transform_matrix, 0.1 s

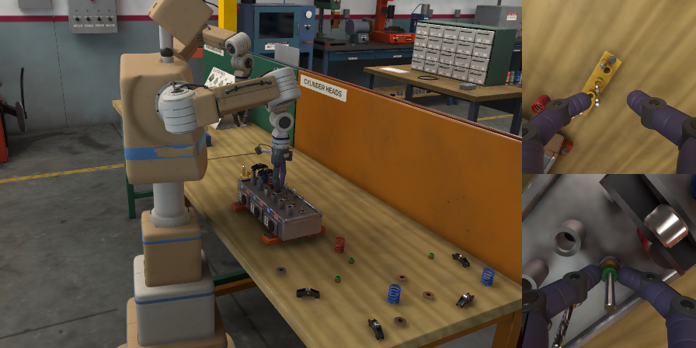R 368 -16 108, 0 0 -100, 57 82 0, 12, tips 0 -14 145, 0 14 146. L 327 377 230, 0 0 -100, 71 70 0, 30, tips 0 23 146, 0 -23 147. Base. Camera -91 -1448 750, 25 90 -37, 97 -26 3
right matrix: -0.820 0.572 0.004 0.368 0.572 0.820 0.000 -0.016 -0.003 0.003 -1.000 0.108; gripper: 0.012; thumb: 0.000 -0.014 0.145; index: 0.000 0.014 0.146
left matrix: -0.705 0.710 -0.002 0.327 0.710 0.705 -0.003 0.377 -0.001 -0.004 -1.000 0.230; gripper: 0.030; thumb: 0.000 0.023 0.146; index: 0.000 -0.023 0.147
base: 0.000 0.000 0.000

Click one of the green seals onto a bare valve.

right matrix: -0.820 0.572 0.005 0.368 0.572 0.820 0.000 -0.016 -0.004 0.002 -1.000 0.108; gripper: 0.016; thumb: 0.000 -0.017 0.144; index: 0.000 0.016 0.145
left matrix: -0.705 0.709 -0.003 0.327 0.709 0.705 -0.004 0.377 -0.001 -0.004 -1.000 0.230
